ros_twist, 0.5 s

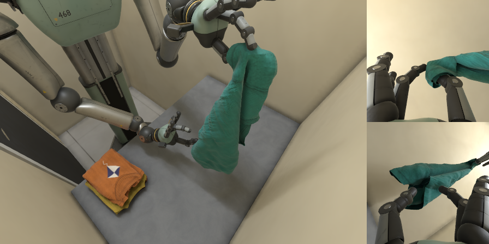R 569 80 223, 76 43 49, -43 -24 87, 46, tips 0 -33 145, 23 99 132, 0 31 147, -23 103 129. L 659 121 604, 98 -18 4, 4 -1 -100, 0, tips 0 8 146, 23 -78 145, 0 -9 149, -23 -78 145. Base. Camera 808 -147 785, -44 36 -82, 65 76 -2

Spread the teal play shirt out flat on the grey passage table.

right_twist: {linear: {x: 0.060, y: 0.012, z: 0.037}, angular: {x: 0.02, y: -0.03, z: 0.10}}
right_gripper: {position: 0.046}
right_thumb: {thumb_x: 0.000, thumb_y: 0.000, thumb_z: 0.000}
right_index: {index_x: 0.000, index_y: 0.000, index_z: 0.000}
right_middle: {middle_x: 0.000, middle_y: 0.000, middle_z: 0.000}
right_ring: {ring_x: 0.000, ring_y: 0.000, ring_z: 0.000}
left_twist: {linear: {x: 0.000, y: 0.000, z: 0.000}, angular: {x: 0.00, y: 0.00, z: 0.00}}
left_gripper: {position: 0.000}
left_thumb: {thumb_x: 0.000, thumb_y: 0.000, thumb_z: 0.000}
left_index: {index_x: 0.000, index_y: 0.000, index_z: 0.000}
left_middle: {middle_x: 0.000, middle_y: 0.000, middle_z: 0.000}
left_ring: {ring_x: 0.000, ring_y: 0.000, ring_z: 0.000}
cmd_vel: {linear: {x: 0.000, y: 0.000}, angular: {z: 0.000}}
